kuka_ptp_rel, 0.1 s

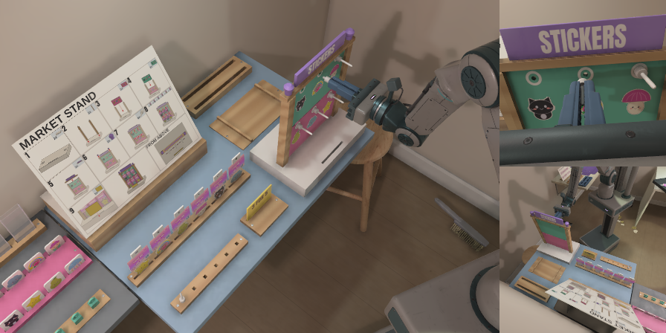R joints -8 40 -10 124 -27 -77 13, 667 98 297, 89 45 -2, 45 -89 1, 4. Torso joints 579. Base. Camera -56 643 1218, 52 -23 -83, -40 -92 1

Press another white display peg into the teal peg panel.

PTP_REL {A1 0.05, A2 0.05, A3 0.00, A4 -0.19, A5 -0.06, A6 0.10, A7 0.09}
GRIP(0.0)
